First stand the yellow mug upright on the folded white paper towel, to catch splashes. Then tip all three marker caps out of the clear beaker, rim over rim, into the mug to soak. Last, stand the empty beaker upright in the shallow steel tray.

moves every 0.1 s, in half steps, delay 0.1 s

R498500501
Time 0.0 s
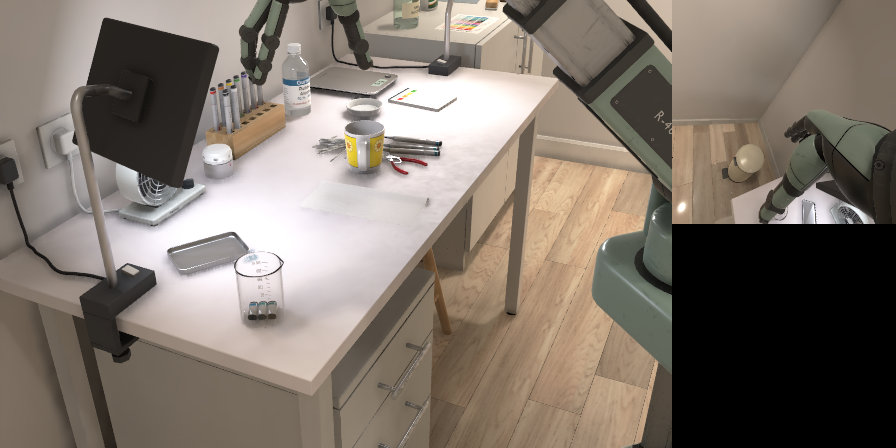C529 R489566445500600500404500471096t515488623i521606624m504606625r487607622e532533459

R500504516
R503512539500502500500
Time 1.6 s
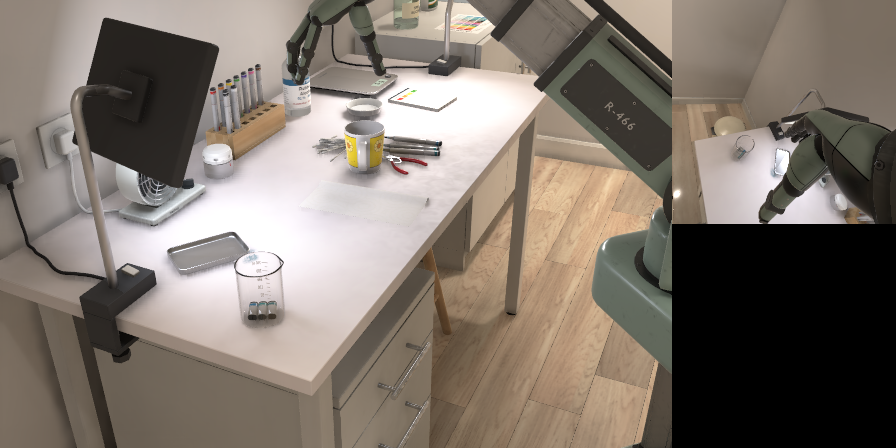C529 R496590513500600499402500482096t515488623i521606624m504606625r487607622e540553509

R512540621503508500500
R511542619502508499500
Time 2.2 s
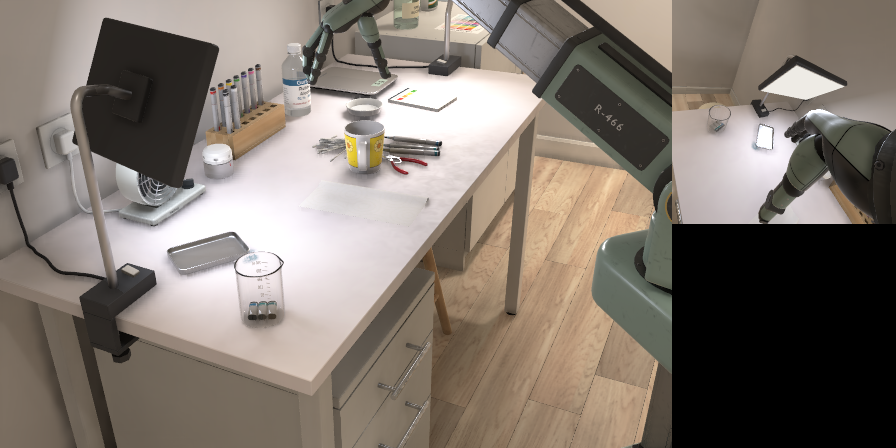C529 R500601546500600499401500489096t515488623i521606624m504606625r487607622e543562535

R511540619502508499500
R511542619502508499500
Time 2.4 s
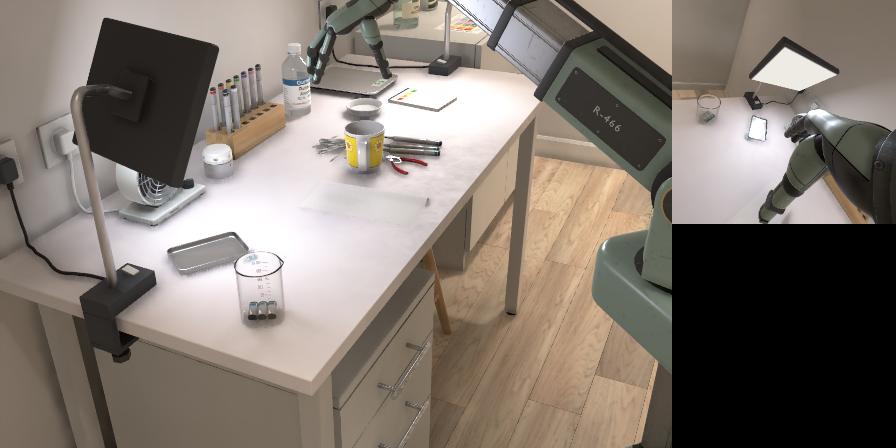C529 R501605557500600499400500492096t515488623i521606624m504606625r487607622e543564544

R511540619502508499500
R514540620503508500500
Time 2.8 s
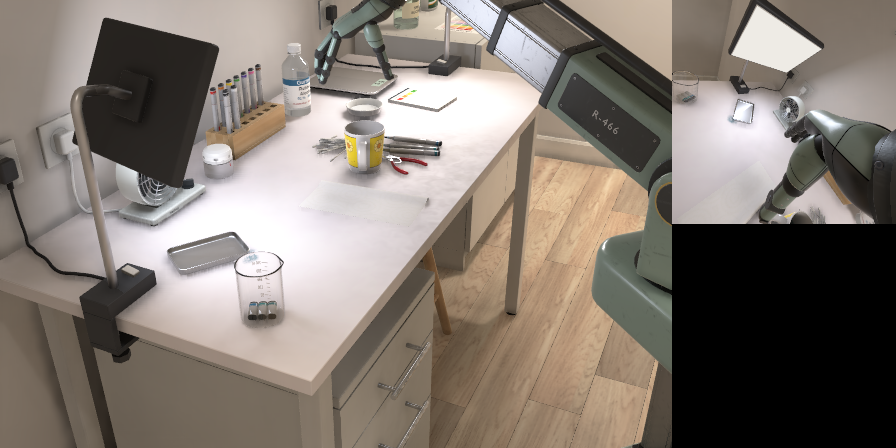C529 R503612576500600500400500496096t515488623i521606624m504606625r487607622e544570562

R512542618500506500500
R511546617501506502500
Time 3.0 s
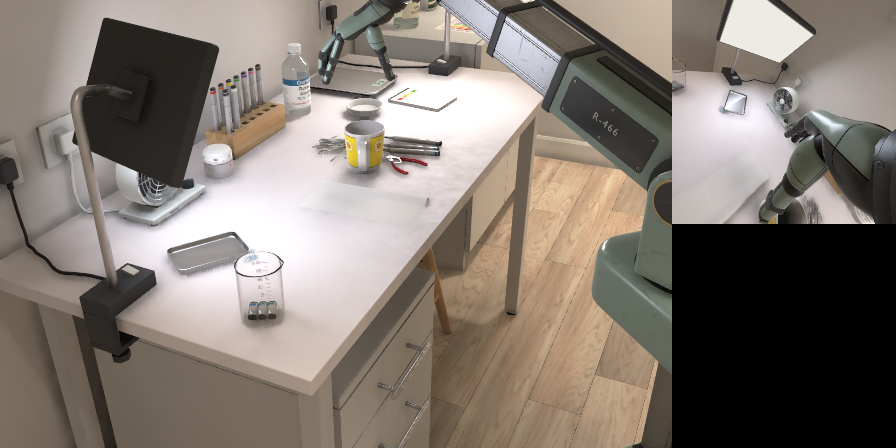C529 R504615587500600499400500498096t515488623i521606624m504606625r487607622e545573572

R510554612501508502500
R511564607502506499500
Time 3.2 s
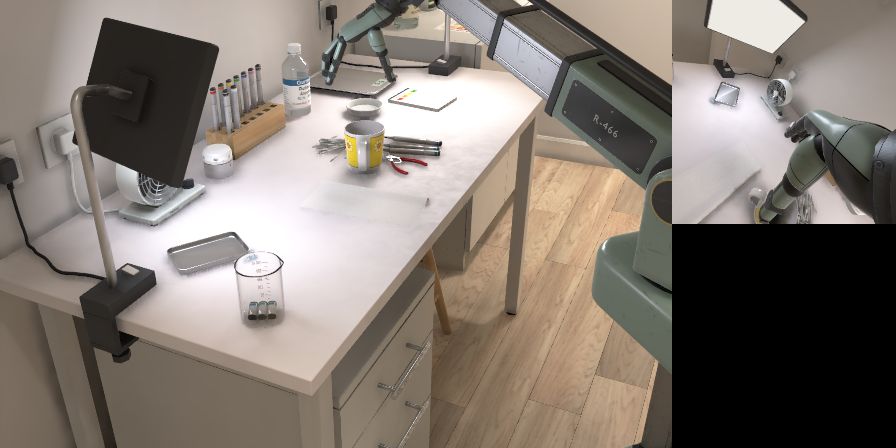C529 R506621600499600499400499500096t515488623i521606624m504606625r487607622e546576581

R510576592502506499500
R509584575502506499500
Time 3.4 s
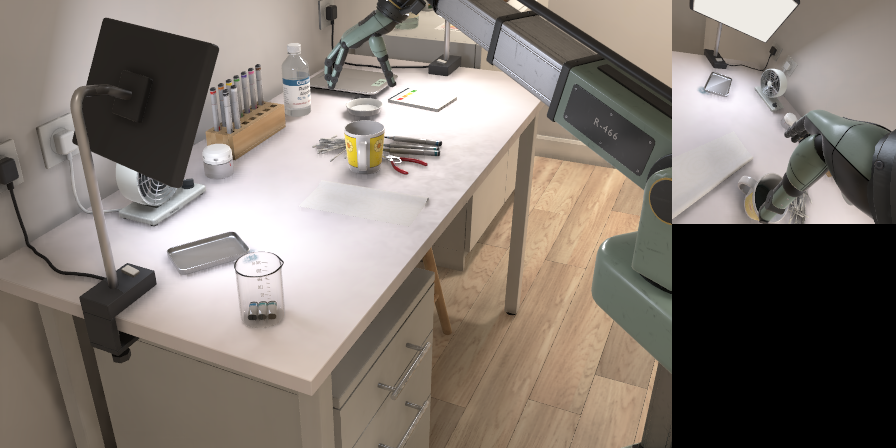C529 R506625608499600499400499502096t515488623i521606624m504606625r487607622e546581590

R505584547
R503576526
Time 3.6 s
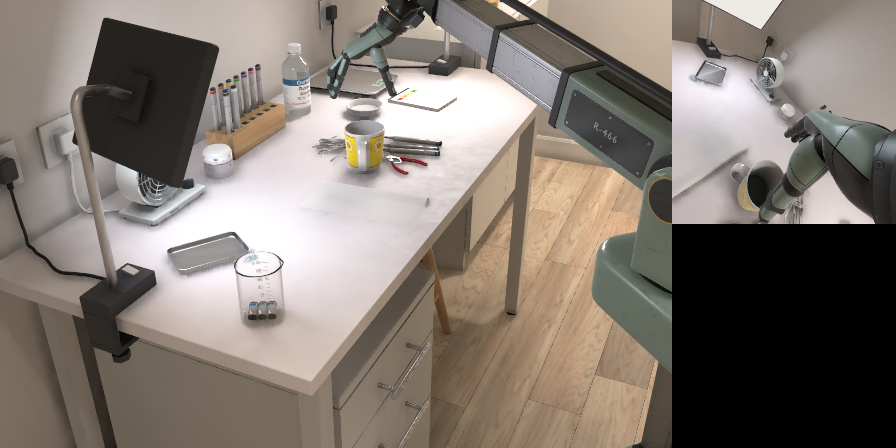C529 R507635616500600499400500504096t515488623i521606624m504606625r487607622e546587596

R499554508502502499500
R498528501
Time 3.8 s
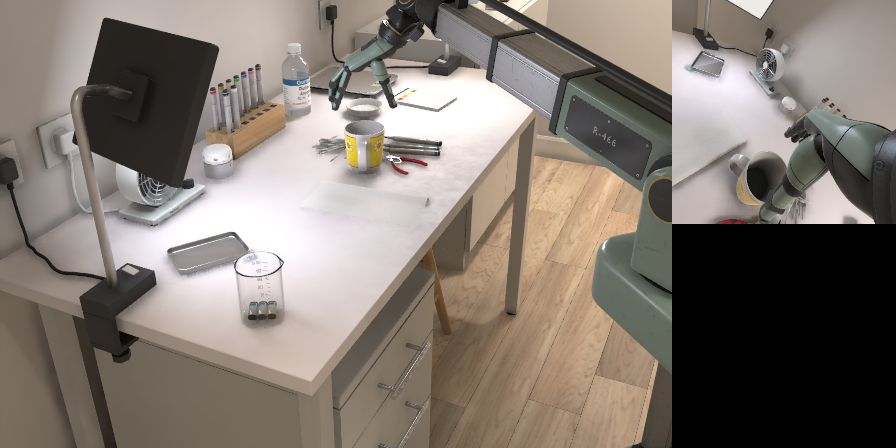C529 R508642619500600499400500504096t515488623i521606624m504606625r487607622e547593599

hold
hold
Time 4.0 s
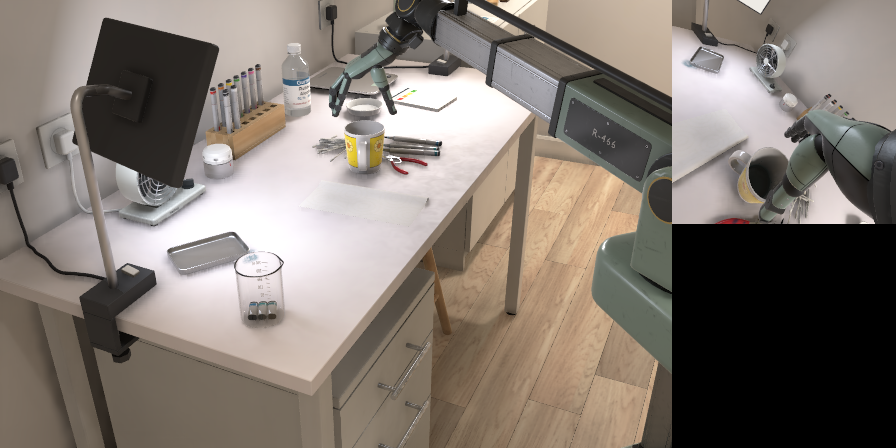C529 R508644619500600500400500505096t515488623i521606624m504606625r487607622e547596599

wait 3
R498496497
hold
hold
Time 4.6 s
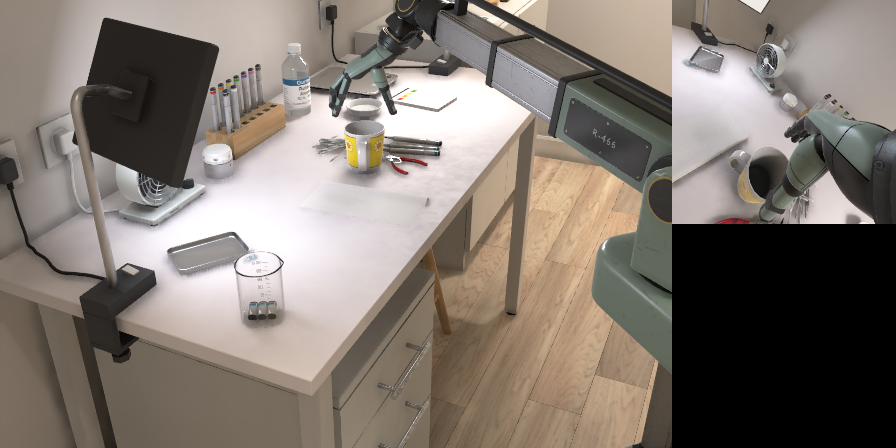C529 R508644619500600500400500505096t515488623i521606624m504606625r487607622e547596599

hold
R499520496
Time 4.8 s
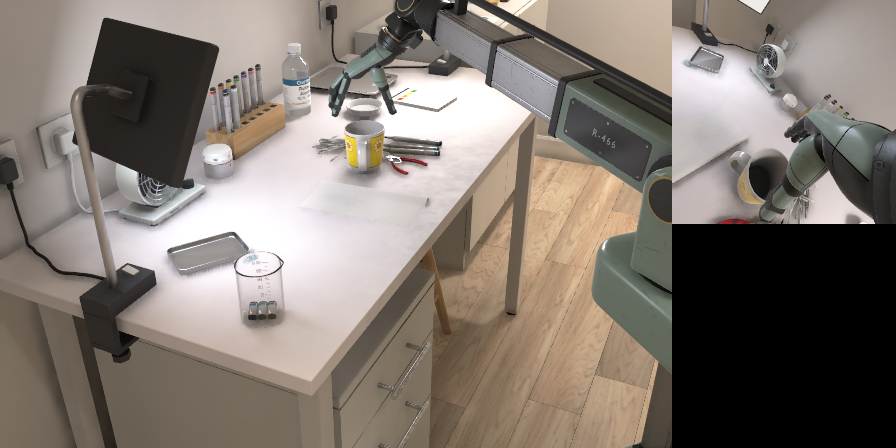C529 R507644619500600500400500505096t515488623i521606624m504606625r487607622e546596599

R499544496
R501566494
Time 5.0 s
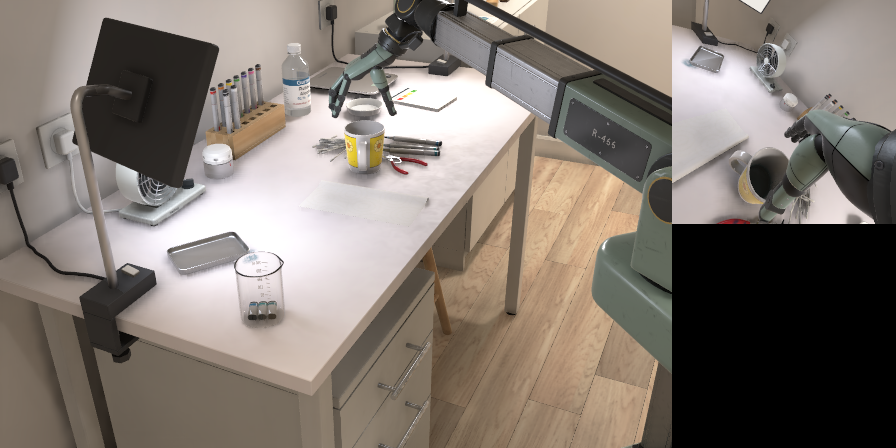C529 R507646618500600500400500505096t515488623i521606624m504606625r487607622e546597599

R502572496
R502564496
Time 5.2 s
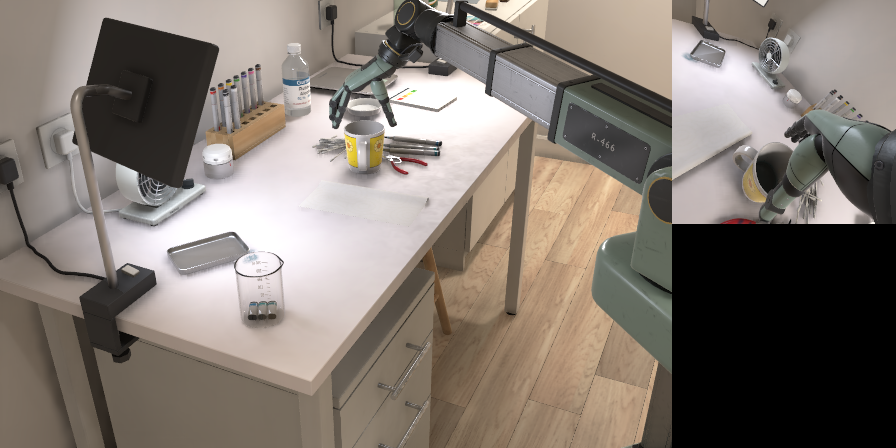C529 R507650618500600500400500505096t515488623i521606624m504606625r487607622e547602598

R500550497
R499528498
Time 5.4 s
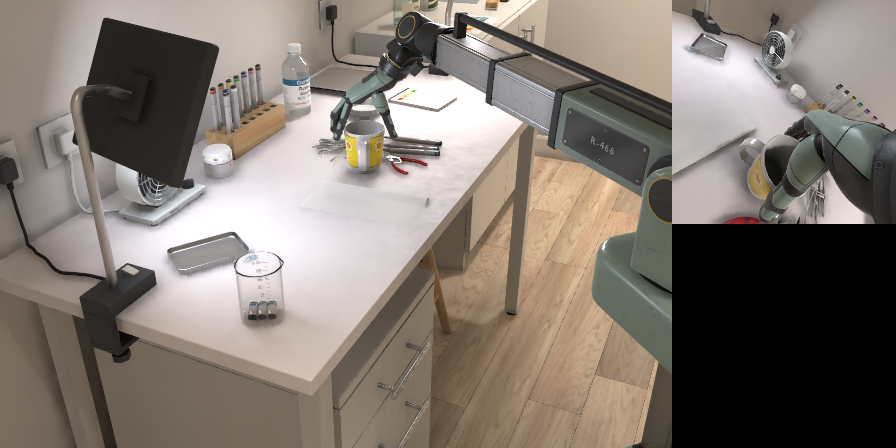C529 R508658618500600500400500505096t515488623i521606624m504606625r487607622e547607598

hold
R500502500
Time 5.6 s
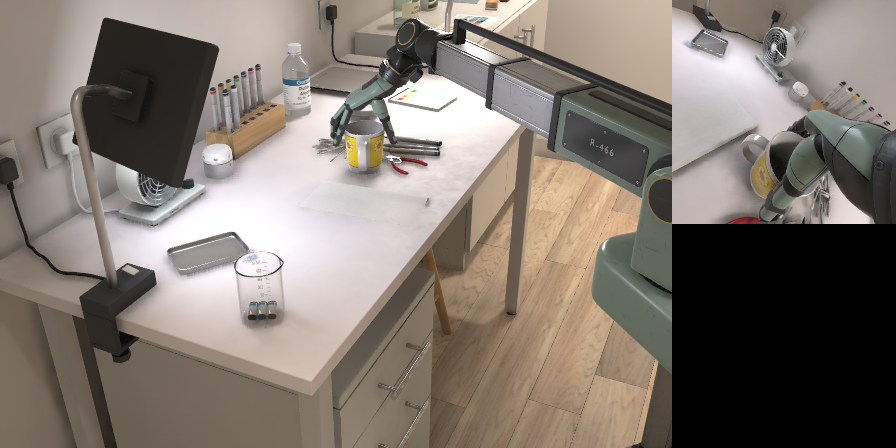C529 R508660618500600500400500505096t515488623i521607624m504606625r487607622e547610598

hold
Ri500498501
Rm500498500r500498500
Rm500495500r500495500
hold
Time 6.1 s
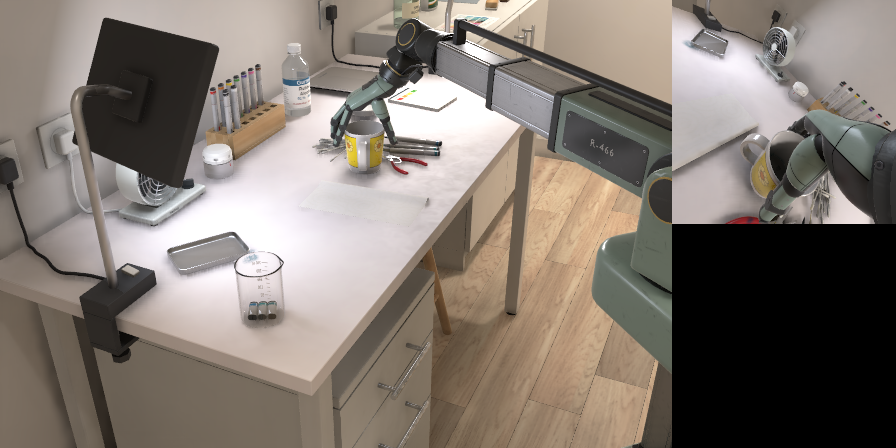C529 R508660618500600500400500505096t515488623i522607624m504605625r487605622e547611598

Ri499499500m500495500r500495500
Rm500495500r500495500
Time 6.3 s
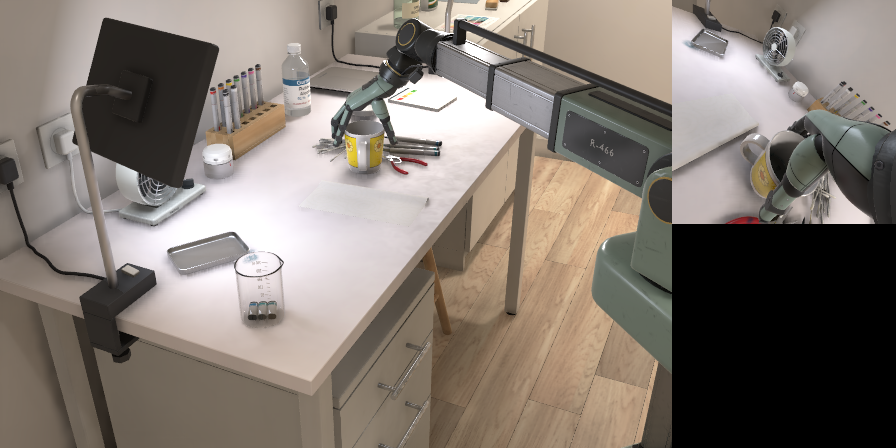C529 R508660618500600500400500505096t515488623i522607624m504602625r488602622e547611598

Rm500495500r500495500
Rm500495500r500495500
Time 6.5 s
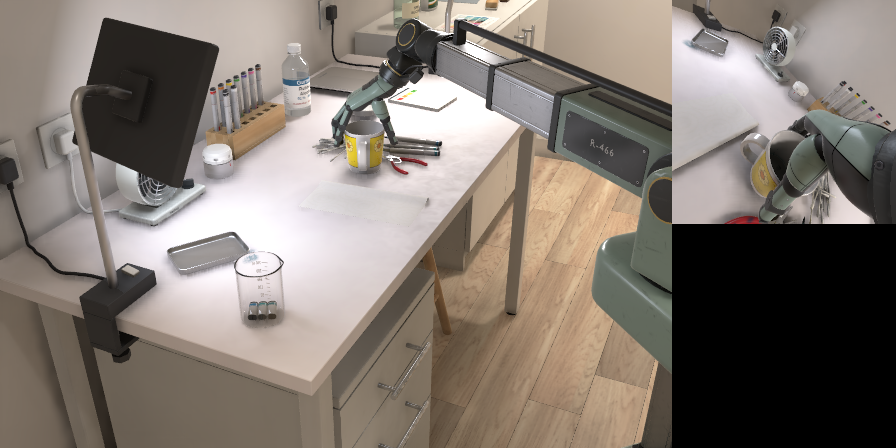C529 R508661618500600500400500505096t515488623i521606624m504600625r488600622e547611598

Rm500495500r500495500
Rm500495500r500495500
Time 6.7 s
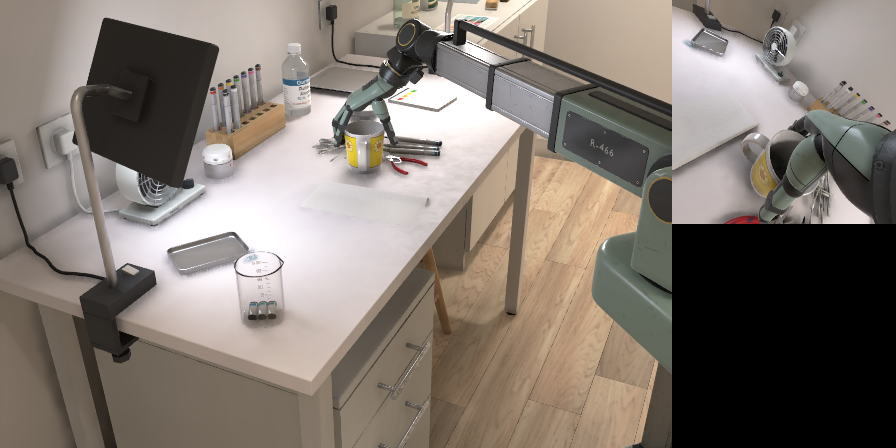C529 R508661618500600500400500505096t515488623i521606624m504596625r488596622e547611598

Rm500495500r500495500
Rt500506502i500492503m500499500r500499500
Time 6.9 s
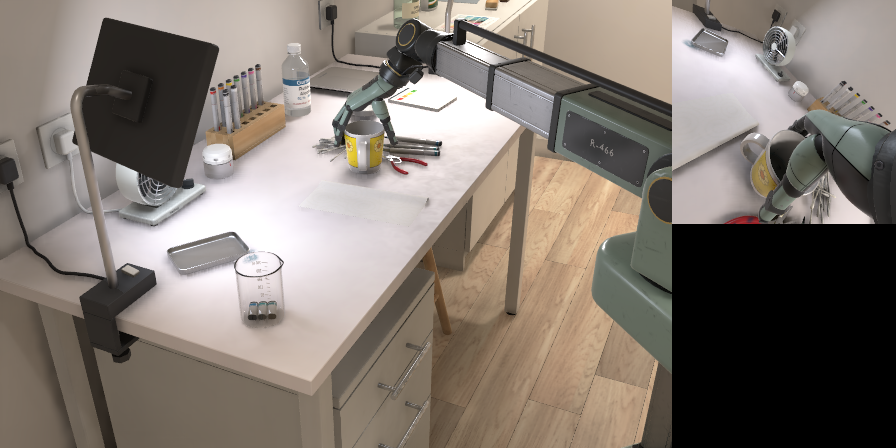C529 R508661618500600500400500505096t515488623i521606624m504594625r488593622e547611598

Rt500520504i500484504m500495500
Rt500534504i500477504m500491499
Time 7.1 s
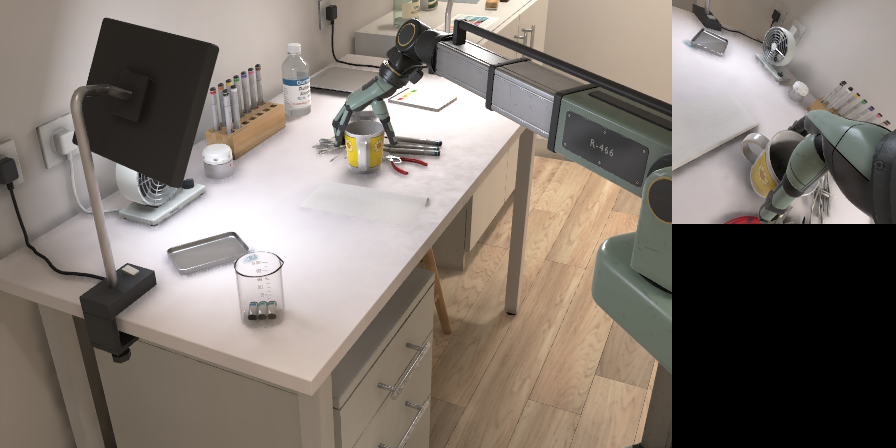C529 R508661618500600500400500505096t515488623i521605624m504593625r488591622e547611598

Rt501538503i499475503m500489499
R499496498m500488499
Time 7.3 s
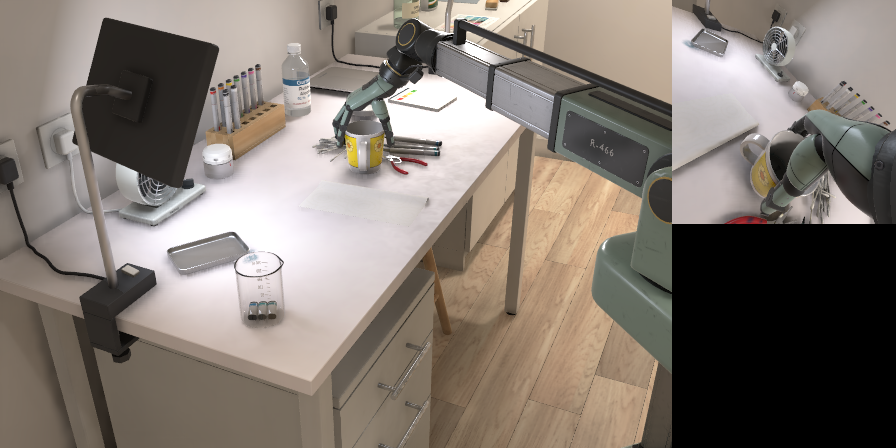C529 R508660618500600500400500505085t515496625i522599626m504592625r488592622e547611598

R499478498m501486499
R498456494i499483502
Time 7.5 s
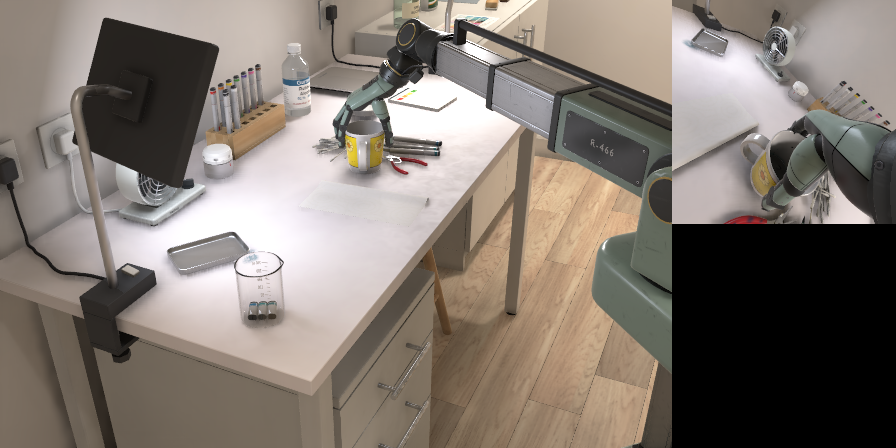C529 R508660618500600500400500505081t516498625i522596626m504592625r488592622e547611598

R499436473i499484502
R496430447
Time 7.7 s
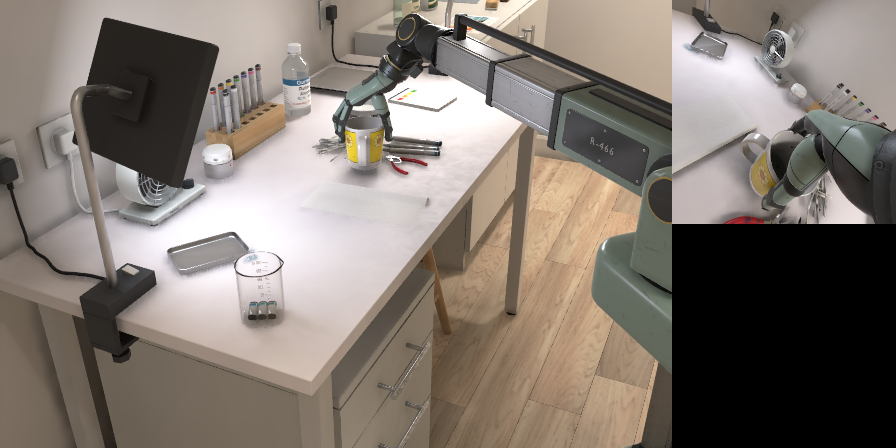C529 R508656618500600500400500505081t516498625i522596626m504592625r488592622e547608598

R495448420
R494470403
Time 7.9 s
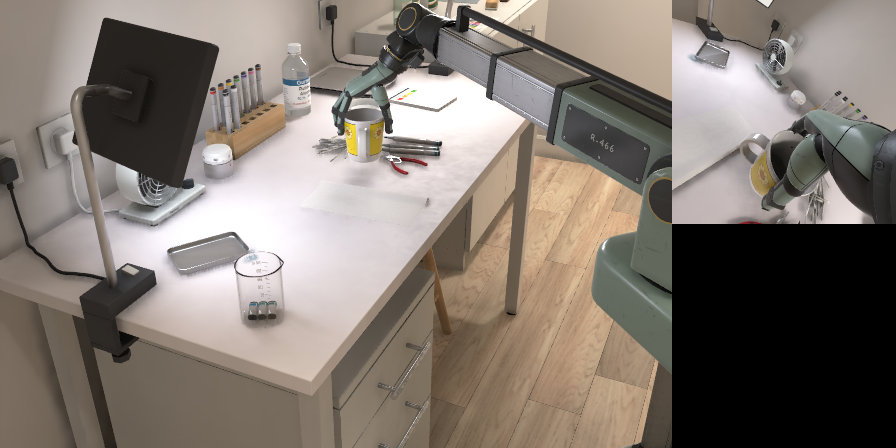C529 R508652614500600500400500505081t516498625i522596626m504592625r488592622e547603594

R494488393
R492494391
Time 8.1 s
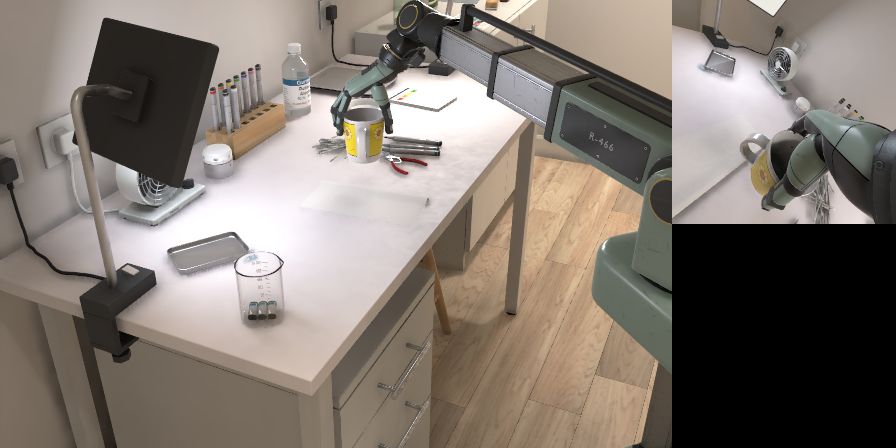C529 R507649606500600500400500505081t516498625i522596626m504592625r488592622e547601586

R494498393
R493504398
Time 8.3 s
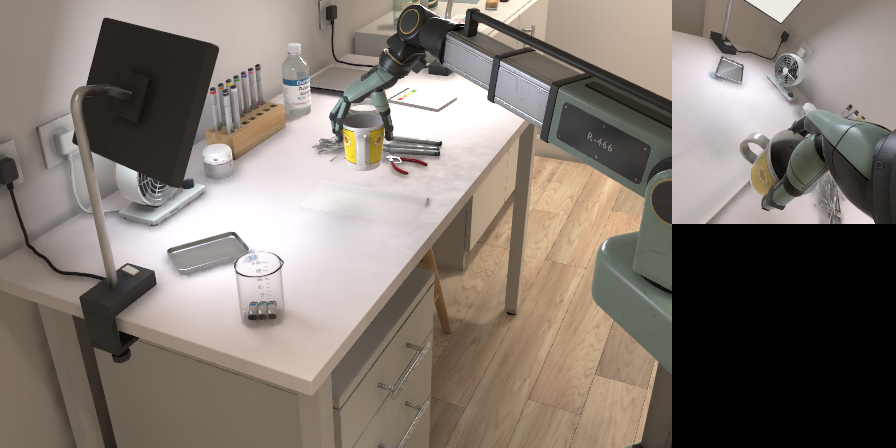C529 R507648594500600500400500505081t516498625i522596626m504592625r488592622e547600577

R494518413
R494534435
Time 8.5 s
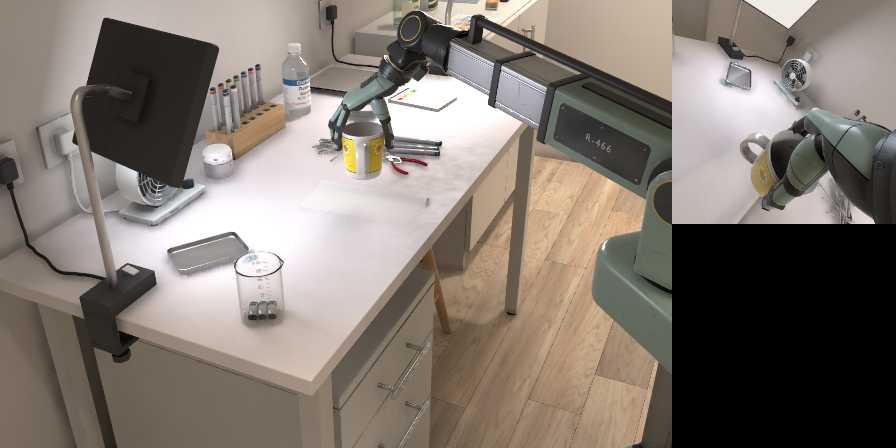C529 R506649585500600500400500505081t516498625i522596626m504592625r488592622e548601568

R496544460
R498544481
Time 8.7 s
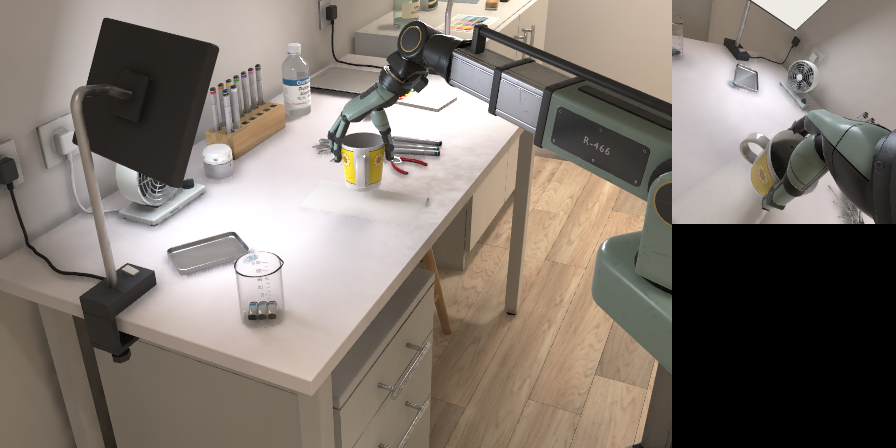C529 R506653579501600500400501505081t516498625i522596626m504592625r488592622e548603562

R499536493
R500528497
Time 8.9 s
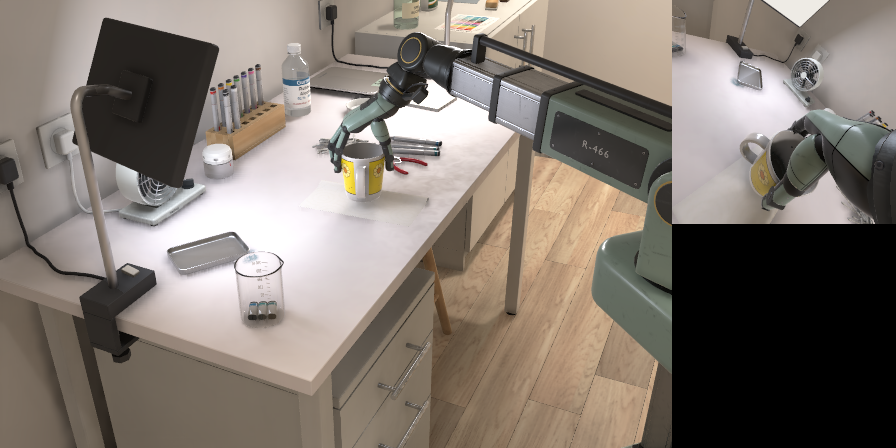C529 R506656578500600500400500505081t516498625i522596626m504592625r488592622e548607560

R499514498
hold
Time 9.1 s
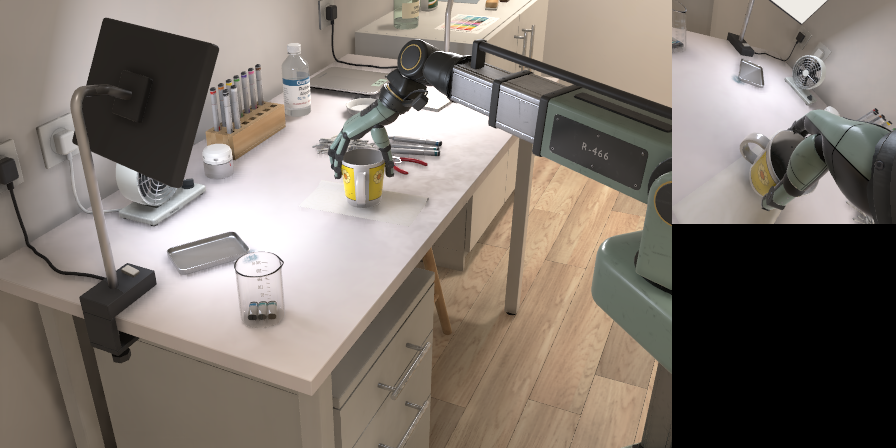C529 R506660578500600500400500505081t516498625i522596626m504592625r488592622e548610560

hold
R499498498
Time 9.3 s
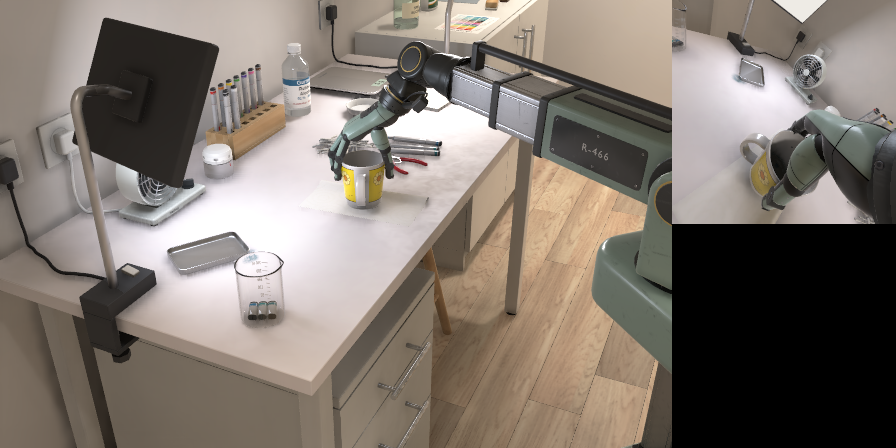C529 R506660578500600500400500505081t516498625i522596626m504592625r488592622e548610560

Rt500528502i498484502
hold
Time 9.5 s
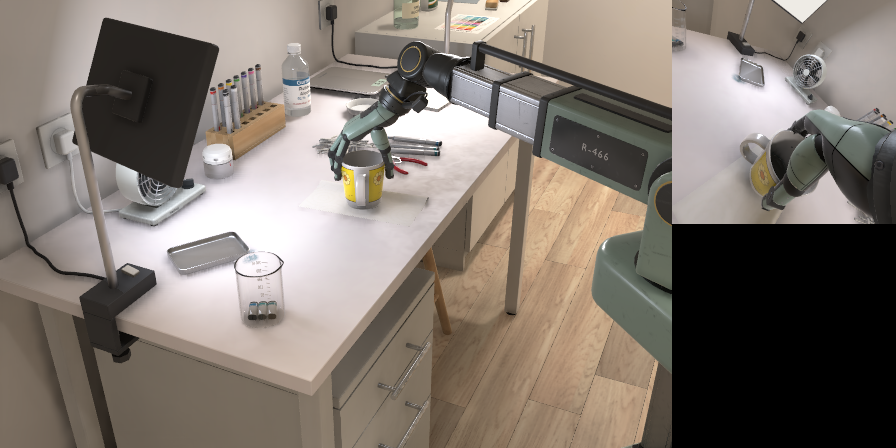C529 R506660578500600500400500505081t516498625i522596626m504592625r488592622e548610560

hold
R499500498t500515502i499492502m500493500
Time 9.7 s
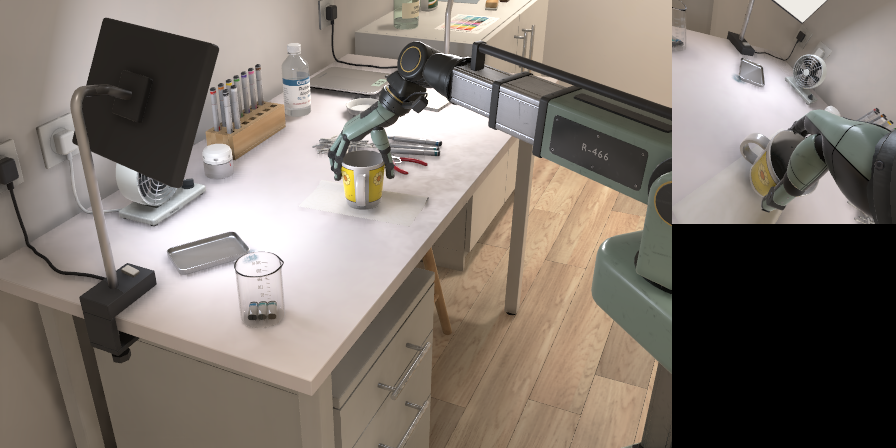C529 R506660578500600500400500505083t515497625i521596626m504592625r488592622e548610560

Rt500501500i501500500m501500500
Rt500501500m500501500r500501500
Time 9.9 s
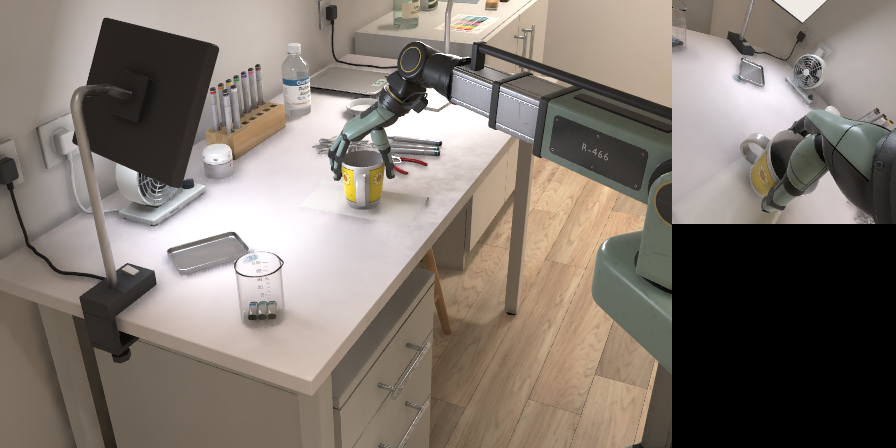C529 R506660578500600500400500505084t515496625i521598626m504593626r488592622e548610560

Rt500501500i500499500
R500498500m500501500r500502500
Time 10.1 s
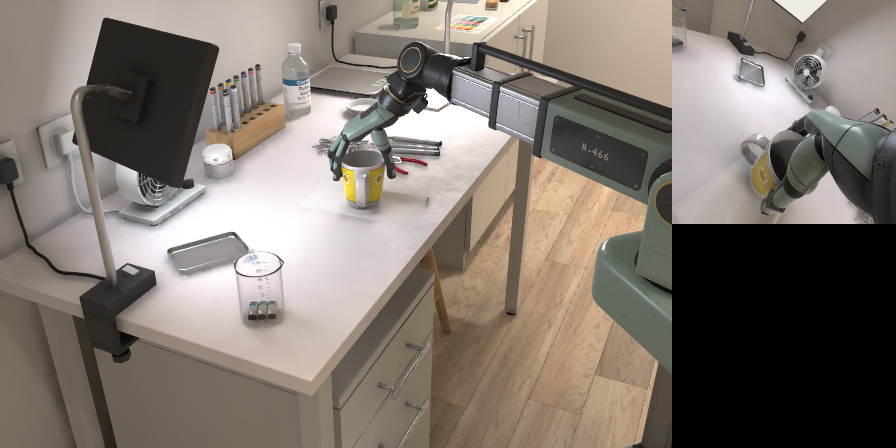C529 R506660578500600500400500505087t515494624i522599625m504594625r488592622e548611560

Rt500501501i499500501m500501500r500502500
Rt500497500i499500501m500506500r500506500
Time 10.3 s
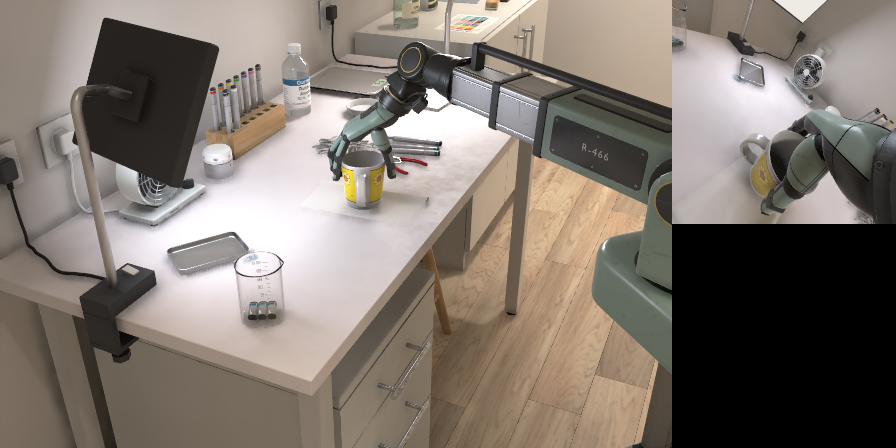C529 R506660578500600500400500505088t515494624i522599625m504594625r488593622e548611560

Rt500495499i499504499m500511500r500511500
Rt500497499i499503499m500511500r500509500
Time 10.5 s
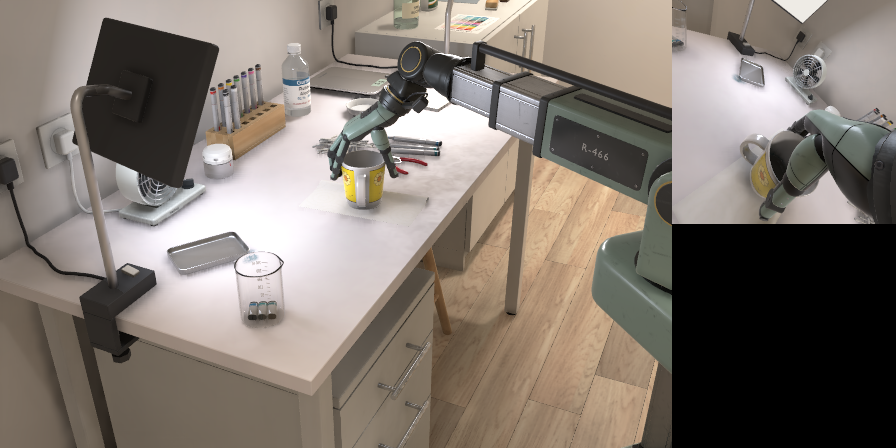C529 R506660578500600500400500505096t515488623i522605625m504597626r488597622e548610560

Rr500507500
Rr500504500
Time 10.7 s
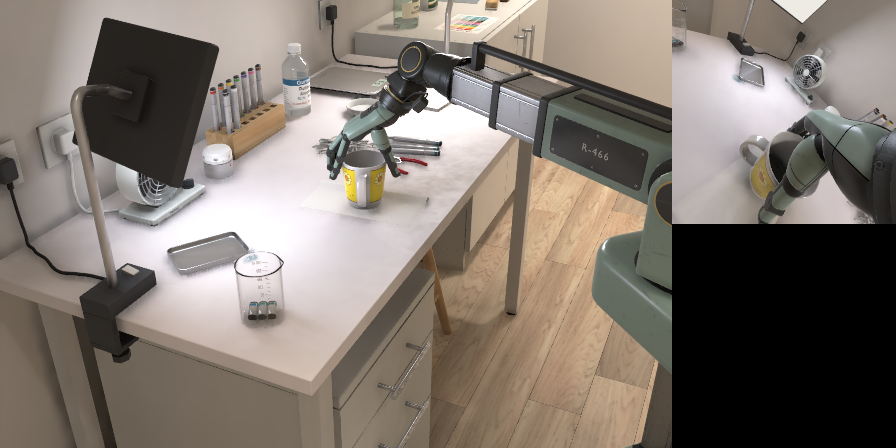C529 R506660578500600500400500505096t515486622i521606624m504605626r487604622e548610560

hold
R499486498
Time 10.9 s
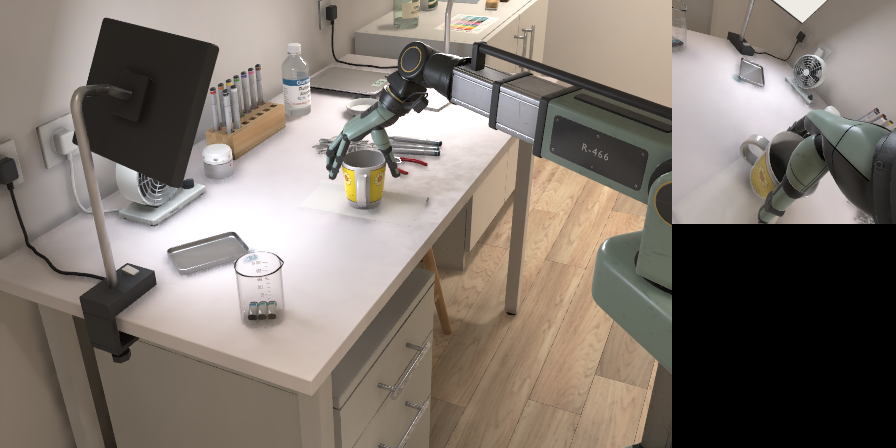C529 R506660578500600500400500505096t516487623i521607624m504606626r487607622e548611560

R499464498t499501500
R498432497497500502500
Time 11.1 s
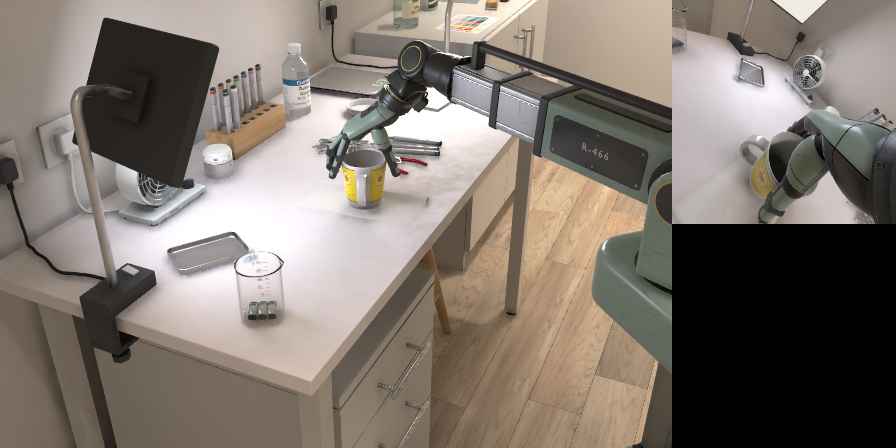C529 R506660578500600500400500505096t516487623i521607624m504606626r487607622e548610560

R494406492490502503500i500499500
R484402474481504502500
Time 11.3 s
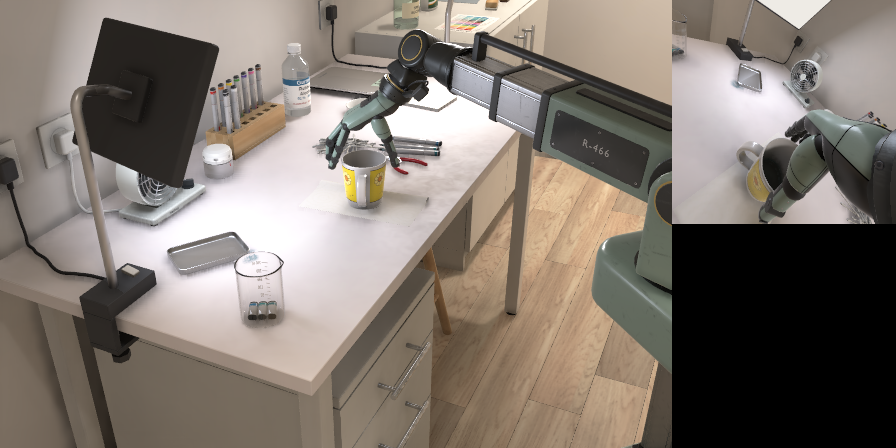C529 R506653577500600499400500505096t515488623i521607624m504606626r487607622e548606560

R468422444471504502500
R451452416465504505500
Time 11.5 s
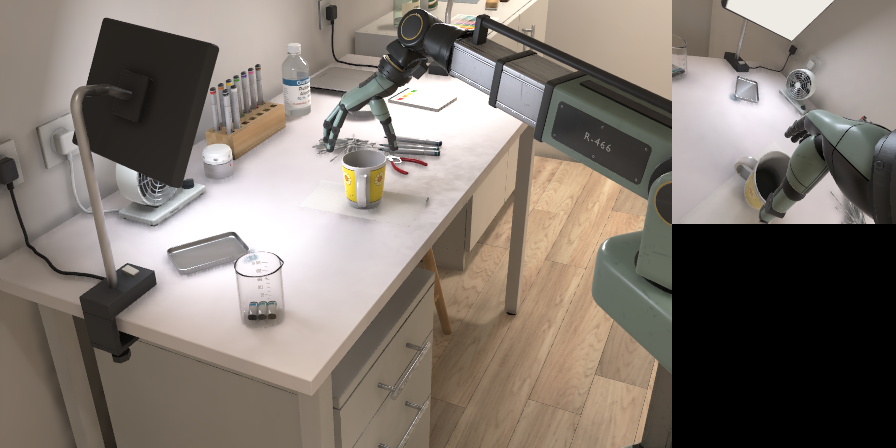C529 R504643575499600493400499507096t515488623i521606624m504606626r487607622e548599561

R443480400459506507500
R442496395455506508500
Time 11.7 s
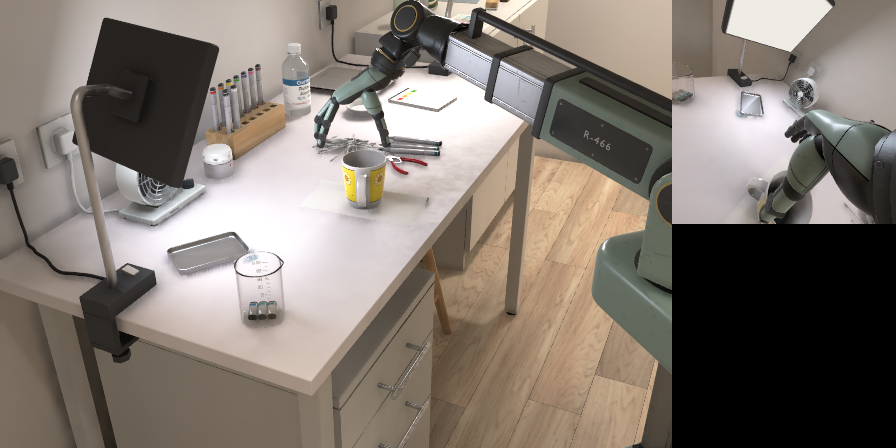C529 R500640566497598482400499508096t515488623i521606624m504606626r487607622e545595559

R442506393452508507500
R441506394452508507500
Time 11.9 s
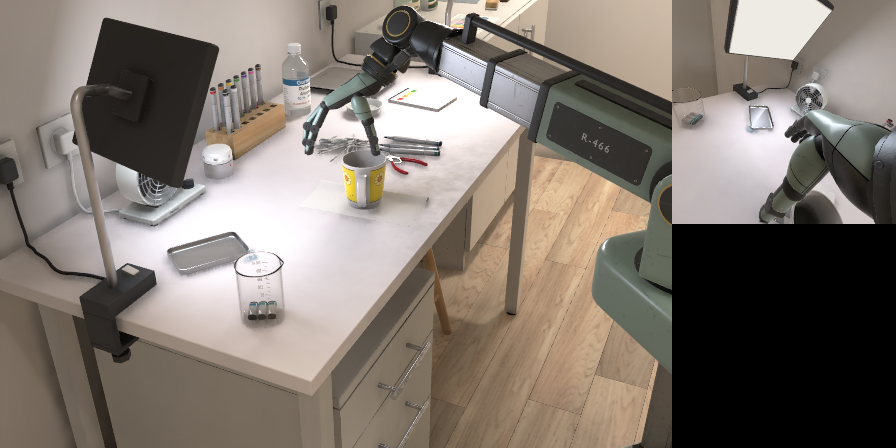C529 R495640556495595468401498510096t515488623i521606624m504606626r487607622e542597555

R441508394451508506500
R441508394451506509500
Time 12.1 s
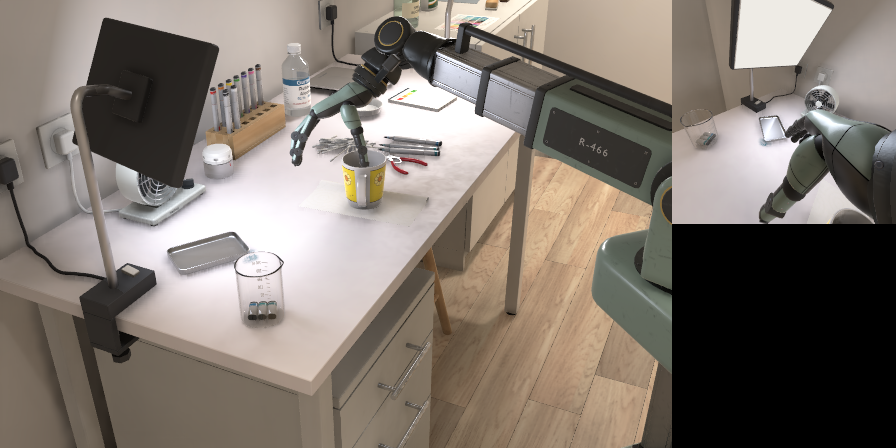C529 R489640546492589455401498513096t515488623i521606624m504606626r487607622e539600551

R439508392451508509500
R441512394452508507500
